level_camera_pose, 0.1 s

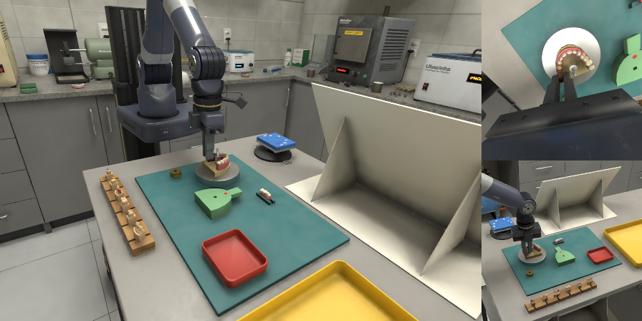R -72 307 651, 0 100 0, 42 0 -91, 11. Camera 375, 2 45 89, 100 -5 0
R482577413500600500542500409011

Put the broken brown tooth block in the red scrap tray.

R482576413500600500542500409000
